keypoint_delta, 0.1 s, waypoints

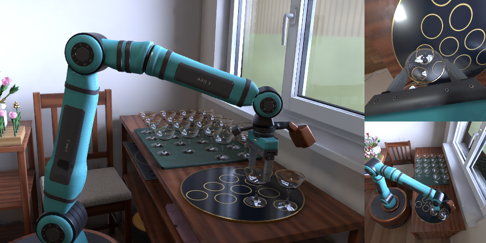R 253 420 1024, -1 100 3, -28 -3 96, 86. Base. Camera 1295, 1 25 97, 100 -3 0

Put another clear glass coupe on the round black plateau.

R500505500498501505500500496 B500500500
